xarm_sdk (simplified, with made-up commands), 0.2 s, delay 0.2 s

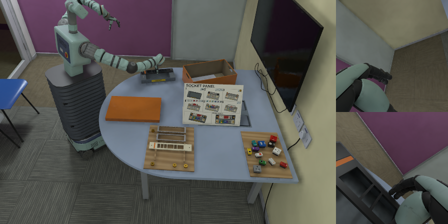R 597 -332 52, 1 0 -100, 51 86 0, 63, tips 13 2 105, 20 77 105, 6 79 105. L 460 100 333, 0 0 -100, -100 0 0, 81, tips 13 10 103, 18 -89 104, 3 -89 105. Base. Camera -615 -1927 1419, 47 56 -68, 77 -63 2
right.set_servo_cartesian([596.7, -332.3, 51.7, 179.9, 0.3, 149.4])
right.set_gripper_position(665)
right.move_thumb(12.9, 2.3, 104.6)
right.move_index(20.0, 76.9, 105.3)
right.move_middle(5.7, 79.1, 105.3)
left.set_servo_cartesian([459.6, 100.0, 332.9, 180.0, 0.2, -89.9])
left.set_gripper_position(850)
left.move_thumb(12.7, 10.3, 103.3)
left.move_index(17.8, -89.0, 104.3)
left.move_middle(3.4, -89.5, 105.3)
base.move(0.0, 0.0, 0.0)

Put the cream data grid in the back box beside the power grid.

right.set_servo_cartesian([597.5, -332.3, 61.5, 180.0, 0.3, 149.4])
right.set_gripper_position(632)
right.move_thumb(12.9, 3.3, 104.6)
right.move_index(20.1, 74.9, 105.3)
right.move_middle(5.7, 76.1, 105.3)
left.set_servo_cartesian([460.0, 100.1, 332.7, 180.0, 0.2, -89.9])
base.move(0.1, 0.1, 0.0)
